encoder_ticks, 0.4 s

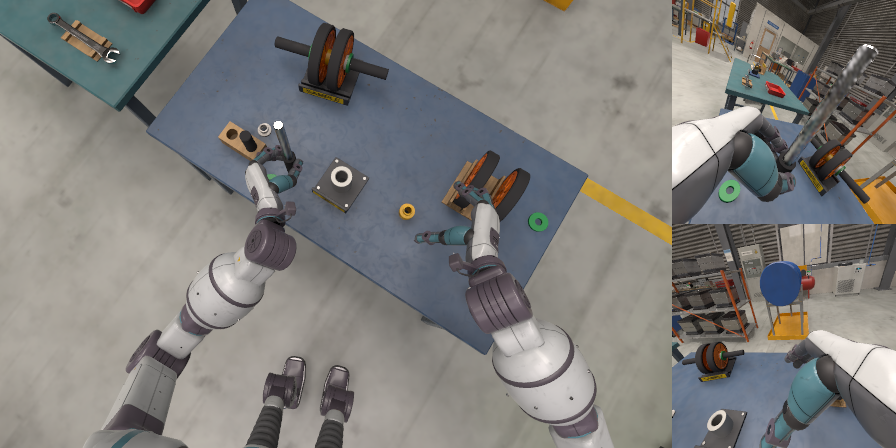R joints 38 55 -20 134 -145 73 -90, 630 -215 309, 29 55 -78, 88 -47 0, 119, tips 21 -14 152, 30 130 154, 6 130 155. L joints 31 21 -27 124 -24 -80 117, 708 155 226, 78 -33 -54, -39 -92 -1, 24, tips 22 -34 153, 30 -77 155, 5 -79 154. Torso joints 504. Camera 408 -39 1154, 18 5 -98, 21 -98 -1
2483,2669,1822,3576,400,2880,1025,119,21,-14,152,30,130,154,6,130,155,2397,2286,1739,3456,1770,1142,3377,24,22,-34,153,30,-77,155,5,-79,154,504

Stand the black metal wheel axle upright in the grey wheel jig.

2481,2669,1822,3576,399,2879,1025,119,21,-14,152,30,130,154,6,130,155,2377,2213,1663,3441,1644,1098,3412,9,25,-63,143,29,-57,147,6,-69,150,505
